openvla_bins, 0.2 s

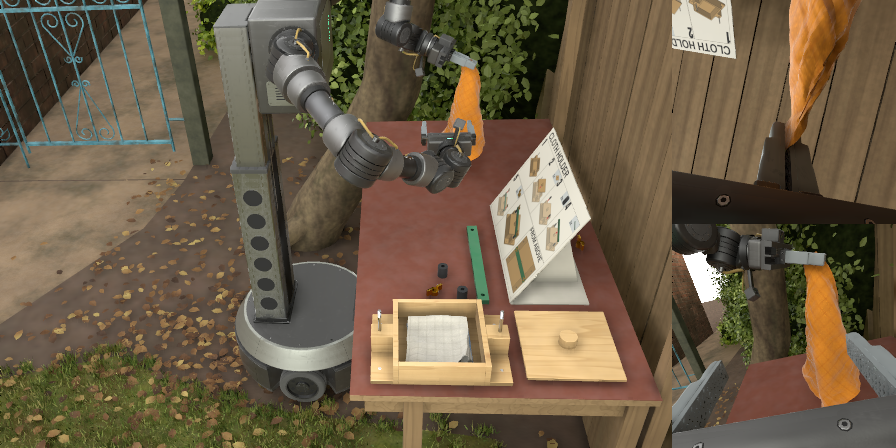R 301 -266 1813, 6 -62 78, 100 -1 -9, 110. L 395 -464 1939, 89 44 -15, 40 -56 72, 2. Base. Camera 1968, -5 -80 -59

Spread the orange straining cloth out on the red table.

128 128 128 128 128 128 255 128 128 128 128 128 128 0 128 128 128
